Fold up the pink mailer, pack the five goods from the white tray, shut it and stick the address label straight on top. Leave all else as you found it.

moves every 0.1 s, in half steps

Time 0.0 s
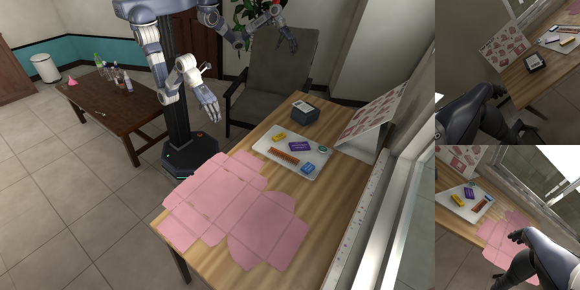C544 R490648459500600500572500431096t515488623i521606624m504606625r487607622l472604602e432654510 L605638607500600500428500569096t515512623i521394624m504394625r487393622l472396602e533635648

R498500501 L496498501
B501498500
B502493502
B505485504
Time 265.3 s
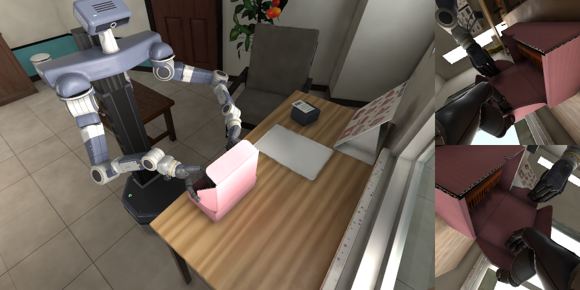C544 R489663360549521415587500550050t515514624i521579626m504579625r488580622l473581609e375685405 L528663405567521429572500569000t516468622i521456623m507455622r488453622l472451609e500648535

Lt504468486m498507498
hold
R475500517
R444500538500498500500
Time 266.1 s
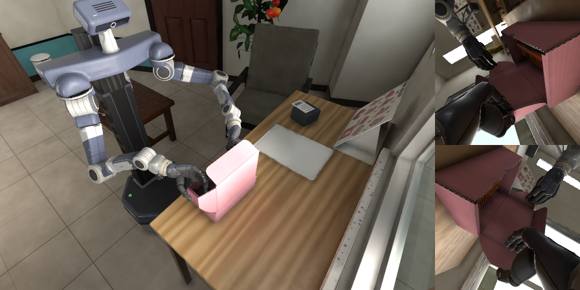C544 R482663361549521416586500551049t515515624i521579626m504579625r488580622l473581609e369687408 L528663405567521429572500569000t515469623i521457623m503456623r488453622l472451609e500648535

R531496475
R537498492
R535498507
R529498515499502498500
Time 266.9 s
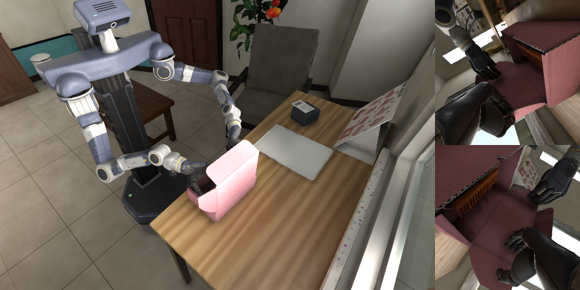C544 R493663364545521413589500546049t515515624i521579626m504579625r488580622l473581609e379685408 L528663405567521429572500569000t515469623i521457623m503456623r488453622l472451609e500648535

hold
hold
Lt504470488i497518490m502507495
Lt502486496i499508496m501503498
Lt500501500i500499500m500499500
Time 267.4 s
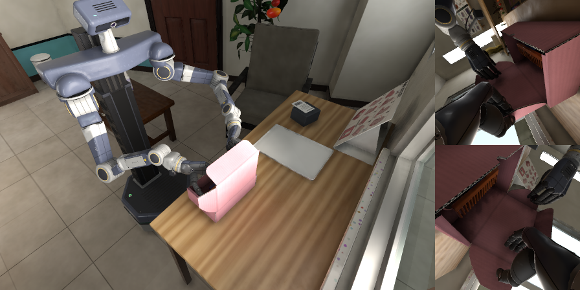C544 R492663364545520413589500546049t515515624i521579626m504579625r488580622l473581609e379685408 L528663405567521429572500569000t515469623i520457623m504457622r488453622l472451609e500648535

Lt500501500i501498501m499498501r500498500l500498500
Lt500502499i502497501m499497500r500496500l500496500
Lt501502499i501496501m499496500r500495500l499495500
Lt501507500i501485501m499484501r499483502l500487500
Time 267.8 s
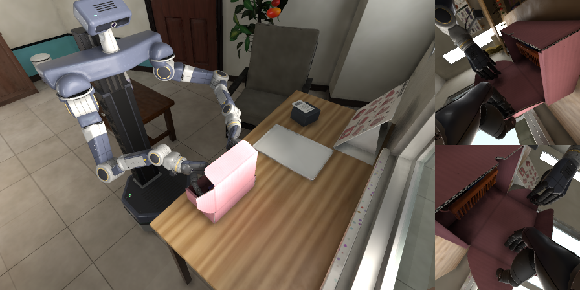C544 R492663364545521413589500546049t515515624i521579626m504579625r488580622l473581609e379685408 L529663405567521429572500569004t515473623i521456623m503453623r488450622l472447609e500648535

R498498501 Lt501516501i501473502m499473504r498477501l500482500
Lt501524501i500469501m499475503r499476500l499477500
Lt500522500i500479500m501483501r500487499l501483500
Lt500509500i500489500m502491499r501491499l501489500
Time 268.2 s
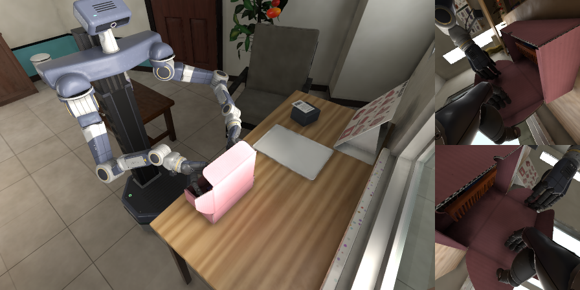C544 R493663364545520413589500546049t515515624i521579626m504579625r488580622l473581609e379685408 L528663405567521429572500569056t516496624i521425626m502426626r487424622l471424610e500648535

Lt499498500i500496500l501495500
Lt500492500
Lt500492500
Lt500493500
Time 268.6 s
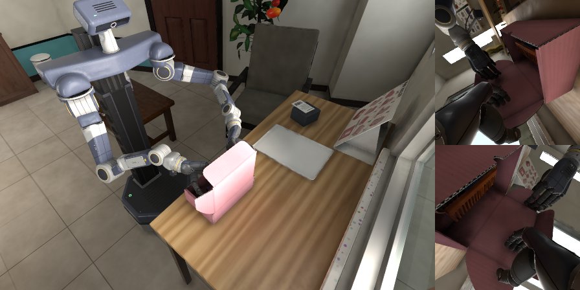C544 R493663364545520413589500546049t515515624i521579626m504579625r488580622l473581609e379685408 L529663405568521429572500569058t515493624i521421626m504421625r487420622l472419610e500648535

Lt500495500
hold
L498498501
hold
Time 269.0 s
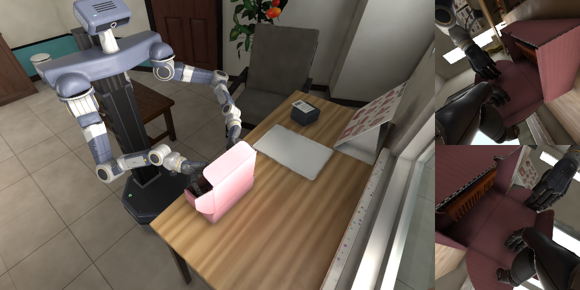C544 R493663364545520413589500546049t515515624i521579626m504579625r488580622l473581609e379685408 L529663405567521429572500569054t515490624i521421626m504421625r487420622l472419610e500648535

hold
R496500499 Lt499499501
L499498502
hold
R498498501 Lt500501500
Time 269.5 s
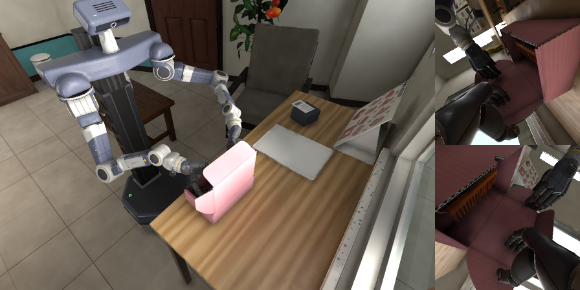C544 R492663364545521413589500546049t515515624i521579626m504579625r488580622l473581609e379685408 L529663405568521429572500569053t515489625i521421626m504421625r487420622l472419610e500648535

hold
R486498508 L487500512
R469498523 L473500530
R457498532 L465498540
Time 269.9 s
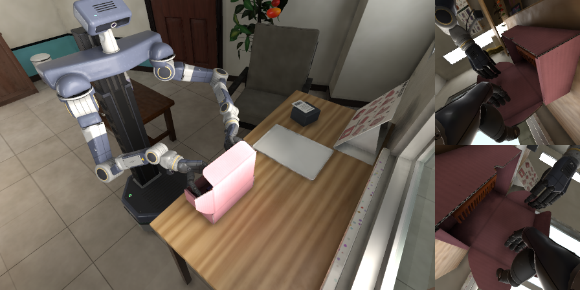C544 R488663367545520413589500546049t515515624i521579626m504579625r488580622l473581609e377687410 L525663410567521429572500569055t515491625i521421626m504421625r487420622l472419610e499647539

R455496535 L464496543
R451498527502498501500 L470496545501502502500t500498500
R445498521507492502500 L478496549503502505500t500496500
R433496512511482503500 L486494557504502509500t500495500
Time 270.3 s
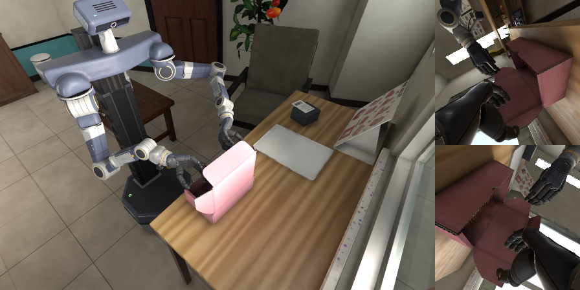C544 R477663373549524416586499551049t515515624i521579626m504579625r488580622l473581609e369691416 L520663420566524429573501568052t515488625i521421626m504421625r487420622l472419610e497643549

R422492502516474506500 L495490567507504513500
R417490499518470506500 L500488572508506516500e461518556
R417488497518470506500 L503488574508506516500e461514549
R417488497518470506500 L505490573508506516500
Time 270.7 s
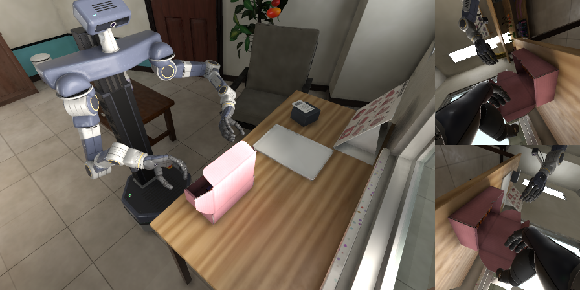C544 R459661374565536433573495568049t515515624i521579626m504579625r488580622l473581609e359692417 L520661437560536428575506566050t515486625i521421626m504421625r487420622l472419610e489645562

R418490497518468506500 L506490571508506516500
R441492497512478505500 L503492551505504511500
R474496496505492503500
L499498502502500501500
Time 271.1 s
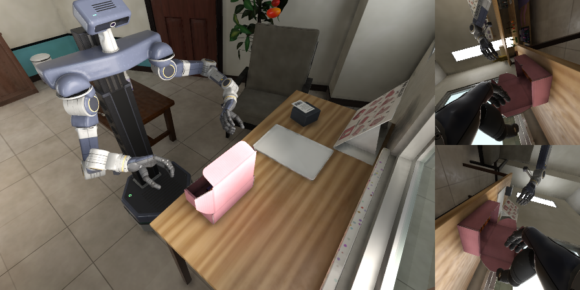C544 R450660374572542444564491576049t515515624i521579626m504579625r488580622l473581609e355691415 L520660445555542428576509564050t515486625i521421626m504421625r487420622l472419610e484645568

hold
L500498500500500500500
L498498501
hold
hold
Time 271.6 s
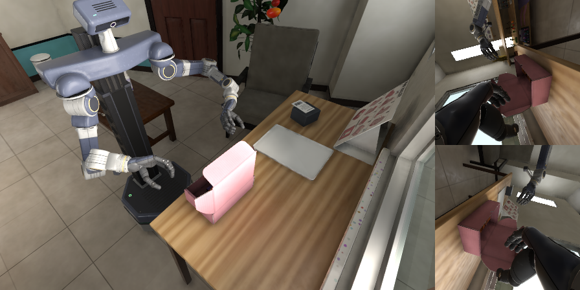C544 R450660374572542444564491576049t515515624i521579626m504579625r488580622l473581609e355690415 L521660445555542428576509564050t515486625i521421626m504421625r487420622l472419610e484644568

hold
R498498499500498500500 L496500499500498500500 B500502498
R497498495 L492500500 B500506496
R496500493500498500500 L490498501500498500500 B501509494
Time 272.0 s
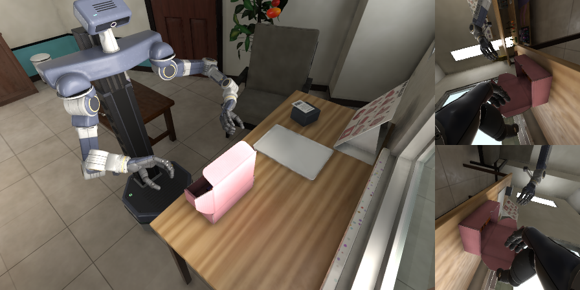C544 R450660374572542445564491576049t515515624i521579626m504579625r488580622l473581609e355690415 L520660445556542428576509564050t515486625i521421626m504421625r487420622l472419610e485644569

R497500495500496500500 L490498503500496500500 B501512492
R496498493500496500500 L488500501500496500500 B501513491
R496498491500496500500 L485500500 B501512491
R496498491 L485498500500498500500 B501511492
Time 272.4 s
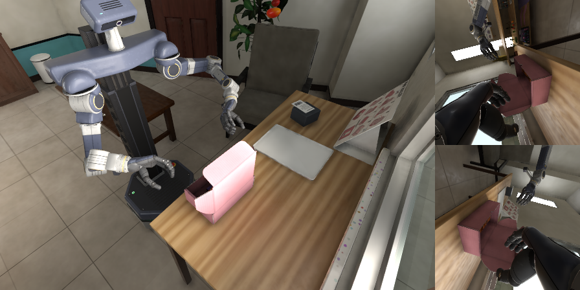C544 R450660374572542445564491577049t515515624i521579626m504579625r488580622l473581609e356689417 L521660445555542428576509564050t515486625i521421626m504421625r487420622l472419610e491642571

R494500493 L487498497500496500500 B500509494
R495500497500498500500 L492498500 B500506496
hold
hold
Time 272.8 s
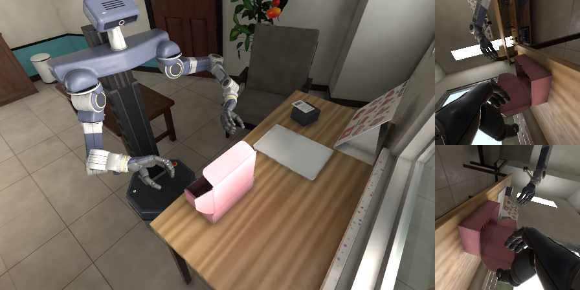C544 R450660374572542445564492577049t515515624i521579626m504579625r488580622l473581609e357689419 L521660445556542429576509564050t515486625i521421626m504421625r487420622l472419610e494640572

hold
Le504488501
Le511462501
Le513450501
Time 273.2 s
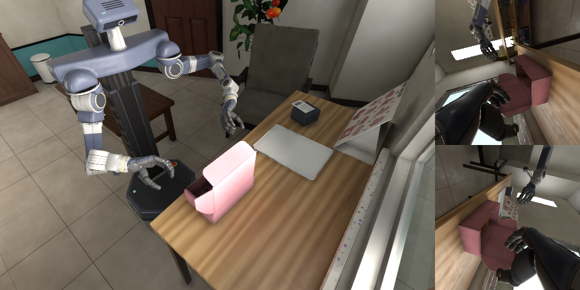C544 R450660374572542445564491577049t515515624i521579626m504579625r488580622l473581609e357689419 L521660445556542429576509564050t515486625i521421626m504421625r487420622l472419610e495636572

Le512450499
Le511456495
Le509460496
Le507464496
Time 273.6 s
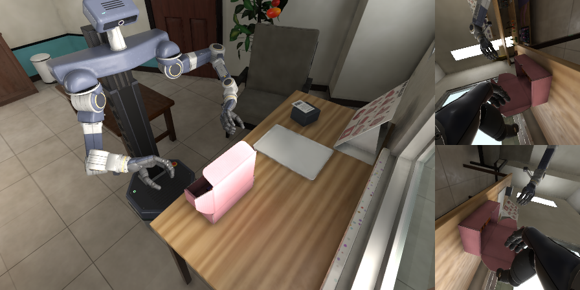C544 R450660374572542445564491577049t515515624i521579626m504579625r488580622l473581609e357689419 L521660445556542429576509564050t515486625i521421626m504421625r487420622l472419610e497626572

Le508464492
Le509468494
Le505468495
L499500490499496498500e512478482
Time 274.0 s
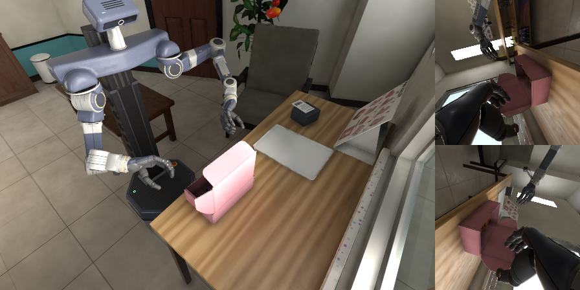C544 R450661374572542445564491577049t515515624i521579626m504579625r488580622l473581609e357689419 L521661445556542429576509565050t515486625i521421626m504421625r487420622l472419610e498618570

L503504448495482489500e532516458
L509510407492468477500
L509514392493462475500
L512512396491464475500
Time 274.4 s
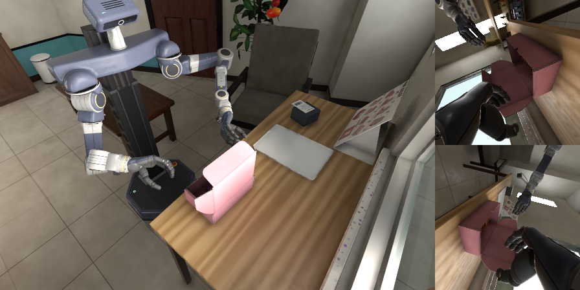C544 R450660374572542445564491577049t515515624i521579626m504579625r488580622l473581609e357689419 L524663425577529443560502580050t515486625i521421626m504421625r487420622l472419610e508626554

L523506415493472481500
L537502436494480487500
L544498455
L542496464
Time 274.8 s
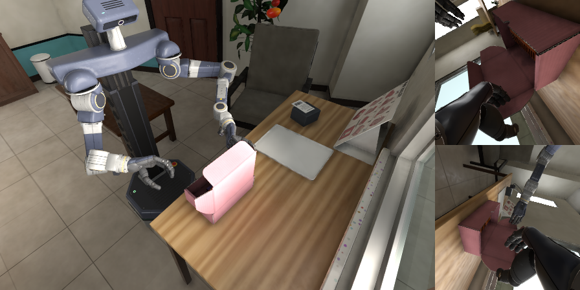C544 R450660374572542445564491577049t515515624i521579626m504579625r488580622l473581609e357689419 L533663412585521452549500587050t515486625i521421626m504421625r487420622l472419610e512636536

L523496461
L501498458
L486498464
L476498471500498500500
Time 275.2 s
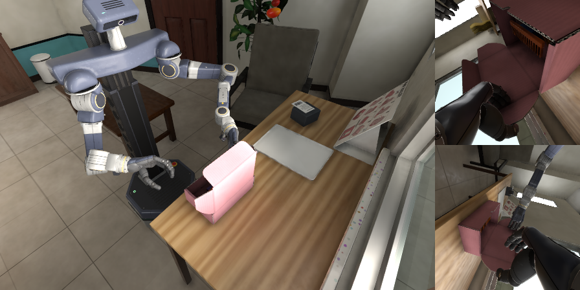C544 R450660374572542445564491577049t515515624i521579626m504579625r488580622l473581609e357689419 L533663404585521452549500587050t515486625i521421626m504421625r487420622l472419610e512636528

L468498480500494500500
L466498488499490498500e500502469
L478498495
L491498498500498500500
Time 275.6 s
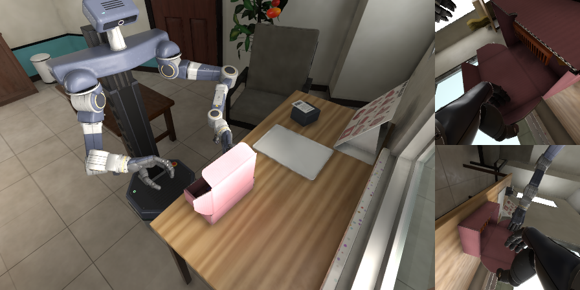C544 R450660374572542445564491577049t515515624i521579626m504579625r488580622l473581609e357689419 L528663401587521456545500589050t515486625i521421626m504421625r487420622l472419610e512636522

Lt501499499
hold
L496498501500502500500i500505500m500505501r500505500l500504500
L494498500500510500500t500501500m500505500
L491500498500516500500i500506500m500505500r500505500
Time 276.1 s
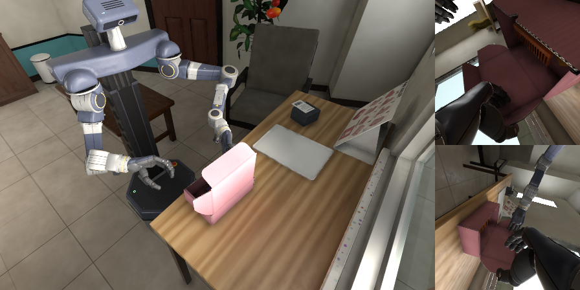C544 R450660374572542445564491577049t515515624i521579626m504579625r488580622l473581609e357689419 L527663401586521453548500588047t515486624i521424626m504425626r487423622l472422610e513636522

L491500498500518500500i500506500m500506500r500506500l501504500
L491498498500520500500i500506500r500506500
L493498498500518500500i500506500m500505500r500506500l500504500
L494498500500516500500i500506500m500506500r500506500l500504500
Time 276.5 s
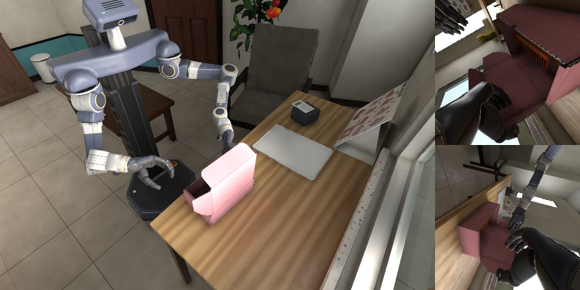C544 R450660374572542445564491577049t515515624i521579626m504579625r488580622l473581609e357689419 L526663400579521443558500581043t515488624i521431626m504430626r487430622l473425610e513635526

L494498502500514500500i500506500m500505500r500506500
L497498505500510500500i500506500m500505500r500506500l500504500
L499498504500510500500i500506500m500506500r500506500l500505500
L497498505500510500500i500506500m500506500r500506500l500505500
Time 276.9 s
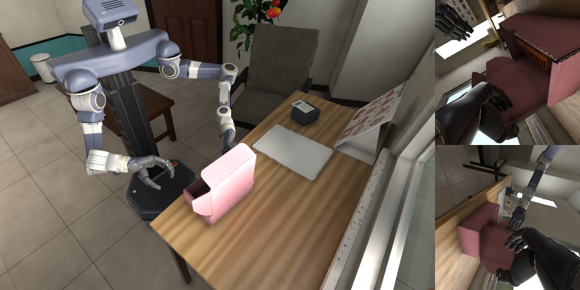C544 R450660374572542445564491577049t515515624i521579626m504579625r488580622l473581609e357689419 L525663400573521435567500574035t515488624i521439626m504437626r487438622l472431610e513635529

L497498505498510501500i500506500m500506500r500506500l500506500
L499498504498508501500i500507499m500506499r500506500l500506500
L499500504500506500500i500507499m500506499r500506500l500506500
L501500504499506498500t500499500i500505500m500505500r500506499l500506500
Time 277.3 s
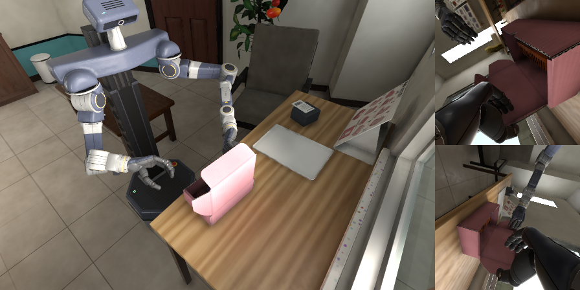C544 R450660374572542445564491577049t515515624i521579626m504579625r488580622l473581609e357689419 L525663401568521430571500570027t515488624i521447625m504445625r487445622l472438610e512637531

Lm500504500l500506500
L501498504500502500500t500489500i499502499m501500500r500504500l500509500
L501498504t501476497i499508496m501502498
L502498501t503463490i499514492m501505496l501505499
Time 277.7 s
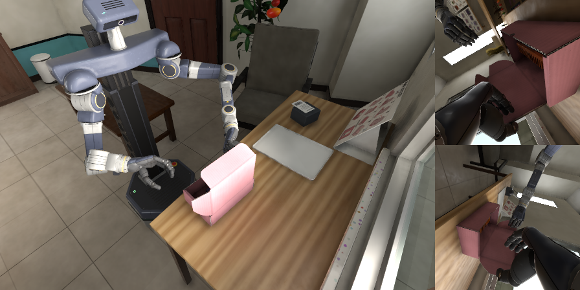C544 R450660374572542445564491577049t515515624i521579626m504579625r488580622l473581609e357689419 L525663401567520429573500568019t515483624i521451625m504448625r487450622l472446610e512637532

L501500502500502500500t504462486i499515491m500507495
L501498502t503474489
L503498503500502500500t504471488i500520491m500509498r501507497l500502500
L503498503i499521490
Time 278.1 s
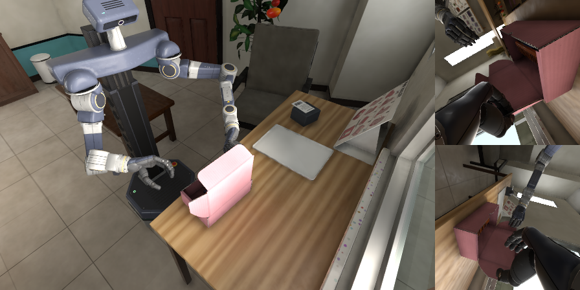C544 R450660374572542445564491577049t515515624i521579626m504579625r488580622l473581609e357689419 L525663401565521427574500567000t515467622i520454623m503452622r487451622l473450609e512637532

L503500503t504469486i498521489m502511497
Lt504467485
hold
hold
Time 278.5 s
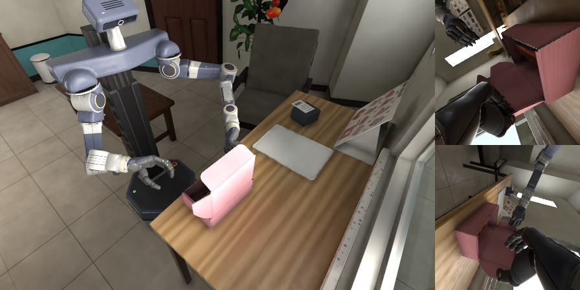C544 R450660374572542445564491577049t515515624i521579626m504579625r488580622l473581609e357689419 L526663401565520427575500567000t516468623i520456623m503454624r487454621l473451609e512637532

R534506472490504494500 Lm502509495r501502499
R568512443479508489500
R580514433476508488500
R577512432476508488500
